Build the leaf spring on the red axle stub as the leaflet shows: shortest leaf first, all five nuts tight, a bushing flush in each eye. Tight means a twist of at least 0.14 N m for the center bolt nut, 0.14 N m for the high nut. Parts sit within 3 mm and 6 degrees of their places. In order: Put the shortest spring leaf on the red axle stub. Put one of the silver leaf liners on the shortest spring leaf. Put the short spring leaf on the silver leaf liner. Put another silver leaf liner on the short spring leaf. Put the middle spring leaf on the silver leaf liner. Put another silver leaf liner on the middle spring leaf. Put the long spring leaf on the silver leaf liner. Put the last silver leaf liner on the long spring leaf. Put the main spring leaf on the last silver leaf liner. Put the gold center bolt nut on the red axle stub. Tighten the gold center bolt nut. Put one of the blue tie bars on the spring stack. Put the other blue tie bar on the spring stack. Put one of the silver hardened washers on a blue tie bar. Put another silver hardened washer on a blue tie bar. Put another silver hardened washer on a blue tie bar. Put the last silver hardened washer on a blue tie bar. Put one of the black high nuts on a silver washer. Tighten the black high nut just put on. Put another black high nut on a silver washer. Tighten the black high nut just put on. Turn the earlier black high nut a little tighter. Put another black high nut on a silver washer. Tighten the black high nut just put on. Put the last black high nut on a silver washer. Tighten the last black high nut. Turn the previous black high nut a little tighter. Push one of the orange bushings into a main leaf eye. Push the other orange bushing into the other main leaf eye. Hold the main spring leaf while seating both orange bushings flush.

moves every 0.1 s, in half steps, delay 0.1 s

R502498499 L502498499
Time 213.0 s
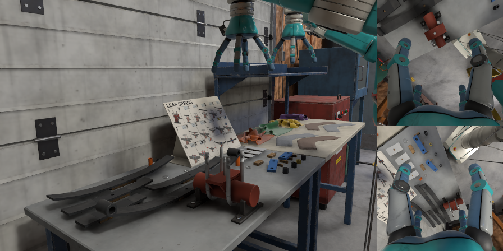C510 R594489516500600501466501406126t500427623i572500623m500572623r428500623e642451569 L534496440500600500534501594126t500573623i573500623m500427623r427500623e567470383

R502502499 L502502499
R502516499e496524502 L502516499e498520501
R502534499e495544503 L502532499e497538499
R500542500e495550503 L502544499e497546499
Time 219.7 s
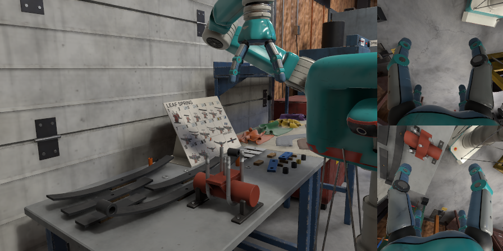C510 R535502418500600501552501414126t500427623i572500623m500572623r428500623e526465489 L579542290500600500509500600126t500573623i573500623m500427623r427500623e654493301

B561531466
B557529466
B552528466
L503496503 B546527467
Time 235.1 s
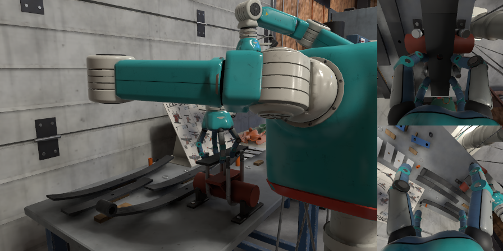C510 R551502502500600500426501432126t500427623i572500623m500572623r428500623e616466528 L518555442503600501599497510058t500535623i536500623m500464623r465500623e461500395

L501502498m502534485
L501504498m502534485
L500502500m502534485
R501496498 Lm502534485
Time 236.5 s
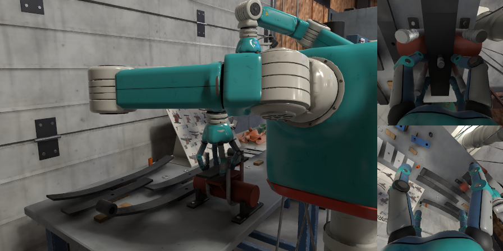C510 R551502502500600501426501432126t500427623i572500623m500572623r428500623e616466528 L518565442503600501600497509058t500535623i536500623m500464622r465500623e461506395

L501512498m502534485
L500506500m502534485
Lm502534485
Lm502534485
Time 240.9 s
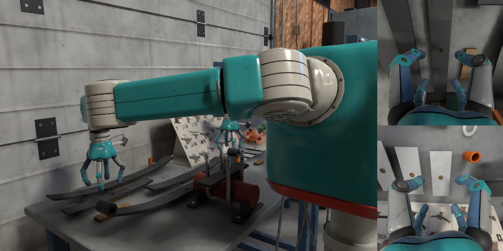C510 R543579561500600500401500485077t500455623i545500623m500545623r455500623e609507535 L433577458501600500600499509076t500544623i545500623m500455623r455500623e460513392

hold
L501496498
hold
hold
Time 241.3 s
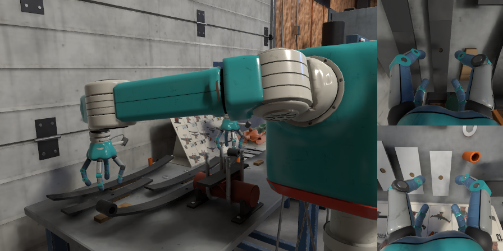C510 R543578561500600500401500485077t500455623i545500623m500545623r455500623e609507535 L433577458500600500600500509076t500544623i545500623m500455623r455500623e460513392

hold
hold
R501496498
R501494498
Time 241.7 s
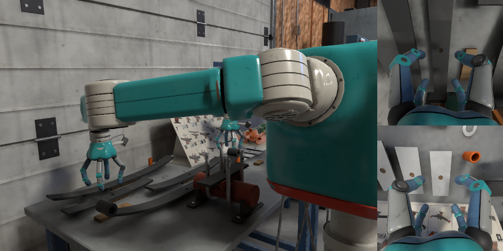C510 R543578561500600500401500485077t500455623i545500623m500545623r455500623e609507535 L433577458500600500600500509076t500544623i545500623m500455623r455500623e460513392

hold
hold
hold
R498514499
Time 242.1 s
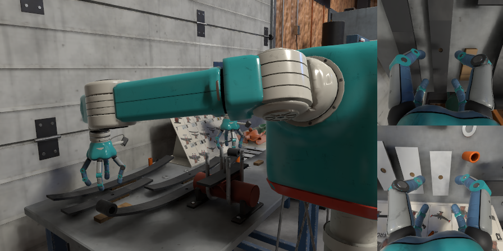C510 R543578561500600500401500485077t500455623i545500623m500545623r455500623e609507535 L433577458500600500600500509076t500544623i545500623m500455623r455500623e460513392

R496530499
R497540500
R499540502
R500530500
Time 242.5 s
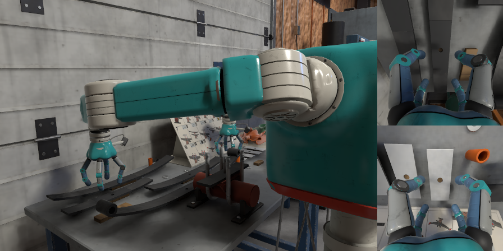C510 R542585561500600500401500485077t500455623i545500623m500545623r455500623e607510534 L433577458500600500600500509076t500544623i545500623m500455623r455500623e460513392

R501518498
R501508498
hold
hold
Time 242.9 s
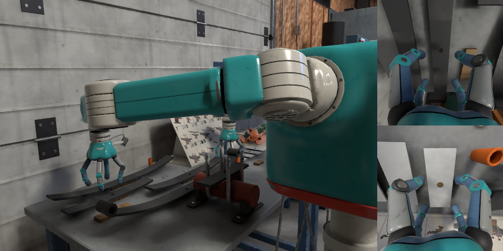C510 R542590561500600500401500485077t500455623i545500623m500545623r455500623e606514533 L433577458500600500600500509076t500544623i545500623m500455623r455500623e460513392

hold
R501498498
R501502498
R501506498
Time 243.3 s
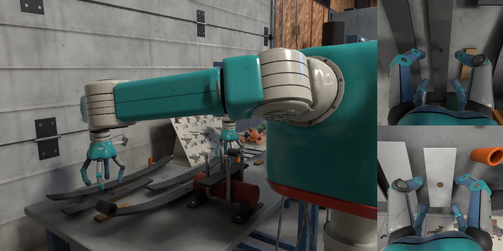C510 R542590561500600500401500485077t500455623i545500623m500545623r455500623e606514533 L433577458500600500600500509076t500544623i545500623m500455623r455500623e460513392

R501508498
R501508498
R501506498
R501496498
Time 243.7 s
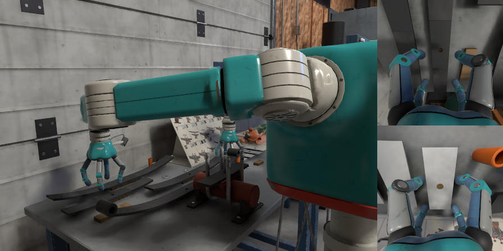C510 R542591561500600500401500485077t500455623i545500623m500545623r455500623e605515533 L433577458500600500600500509076t500544623i545500623m500455623r455500623e460513392

hold
hold
hold
hold
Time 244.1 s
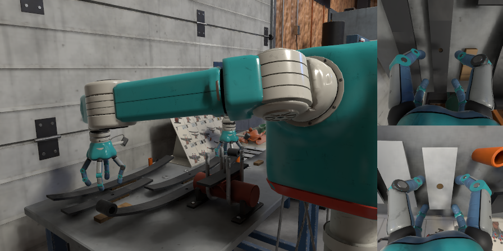C510 R542591561500600500401500485077t500455623i545500623m500545623r455500623e605515533 L433577458500600500600500509076t500544623i545500623m500455623r455500623e460513392

hold
R501492498
R501486498
hold
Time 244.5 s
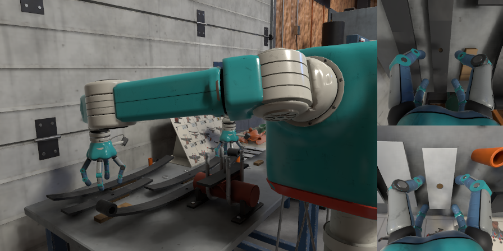C510 R542590561500600500401500485077t500455623i545500623m500545623r455500623e606514533 L433577458500600500600500509076t500544623i545500623m500455623r455500623e460513392

R500492500
hold
R501496498
hold
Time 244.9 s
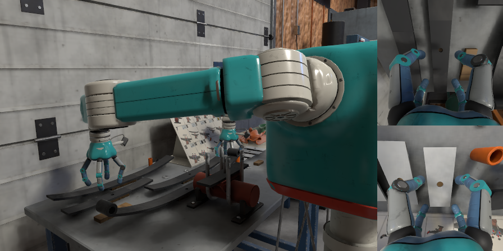C510 R542589561500600500401500485077t500455623i545500623m500545623r455500623e606514533 L433577458500600500600500509076t500544623i545500623m500455623r455500623e460513392

Rt500504500i496500500m500496500r504500500
Rt500505500i495500500m500495500r505500500
Rt500505500i495500500m500495500r505500500
Rt500505500i495500500m500495500r505500500
Rt500505500i495500500m500495500r505500500
Rt500502500i495500500m500495500r505500500
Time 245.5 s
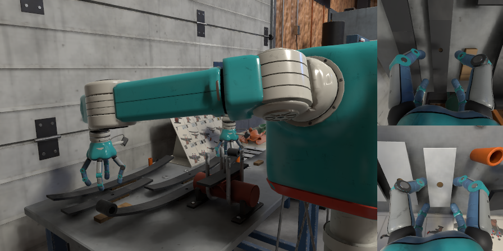C510 R542590561500600500401500485066t500461623i540500623m500540623r460500623e606514533 L433577458500600500600500509076t500544623i545500623m500455623r455500623e460513392

Rt500502500i498500500m500498500r502500500
Rt500505499i493500499m500492499r507500499
Rt500507498i491500498m500491498r509500498
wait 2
R500474497500498500500
R500450490500494500500
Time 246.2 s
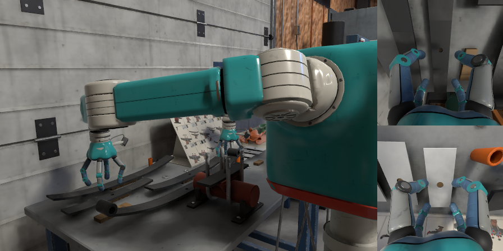C510 R542590561500600500401500485062t500462623i538500623m500538623r462500623e606514533 L433577458500600500600500509076t500544623i545500623m500455623r455500623e460513392

R495426469500482500500
R490412443500470500500
R484412421500464500500
R481424407500460500500
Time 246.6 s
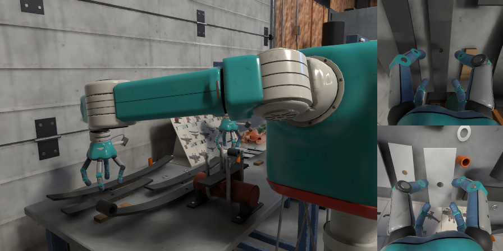C510 R541575555500600500404500471062t500462623i538500623m500538623r462500623e609505535 L433577458500600500600500509076t500544623i545500623m500455623r455500623e460513392

R480440396498458499500
R478452387498460499500
R478460385500460500500
R476464383499460502500
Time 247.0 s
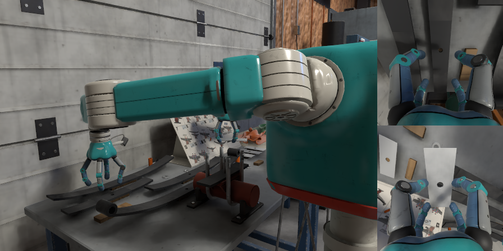C510 R536562532500600500417500444062t500462623i538500623m500538623r462500623e608496535 L433577458500600500600500509076t500544623i545500623m500455623r455500623e460513392

R476464383497462500500
R477464382498460499500
R478466382500460500500
R477466382500460500500
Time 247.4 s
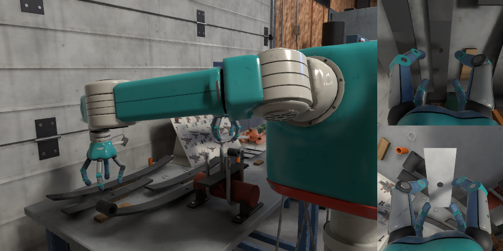C510 R531554503500600500442500419062t500462623i538500623m500538623r462500623e596491528 L433577458500600500600500509076t500544623i545500623m500455623r455500623e460513392

R478466385500460500500
R478468385500462500500
R478474382500462500500
R476480381497460500500
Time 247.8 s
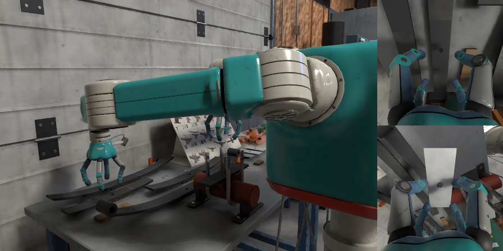C510 R526548478500600501468501405062t500462623i538500623m500538623r462500623e583487517 L433577458500600500600500509076t500544623i545500623m500455623r455500623e460513392

R478490382497462500500
R480496389500464500500
R482498403502468501500
R485500422499474502500
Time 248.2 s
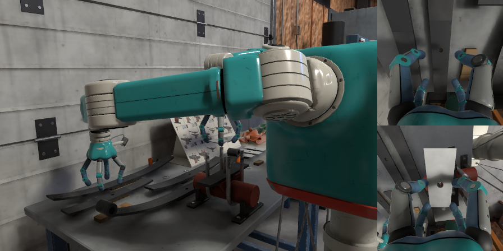C510 R521547455500600500494500400062t500462623i538500623m500538623r462500623e573487505 L433577458500600500600500509076t500544623i545500623m500455623r455500623e460513392

R491500448499482502500
R495500469500490500500
R499498484
hold
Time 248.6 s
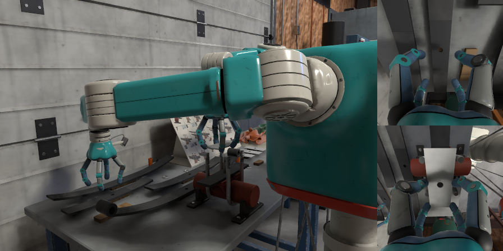C510 R519548442500600500509500400062t500462623i538500623m500538623r462500623e567488495 L433577458500600500600500509076t500544623i545500623m500455623r455500623e460513392

hold
hold
hold
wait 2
R503508502500498500500
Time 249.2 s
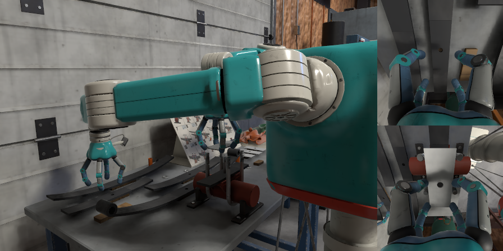C510 R519547442500600500509500400062t500462623i538500623m500538623r462500623e567488496 L433577458500600500600500509076t500544623i545500623m500455623r455500623e460513392

R506518505501496498500
R506522502
R503522500
R503518500
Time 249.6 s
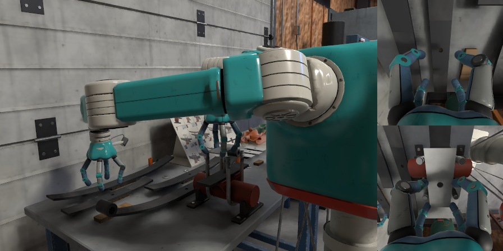C510 R519551443501600500510500401062t500462623i538500623m500538623r462500623e567490496 L433577458500600500600500509076t500544623i545500623m500455623r455500623e460513392

R503512500
hold
hold
hold
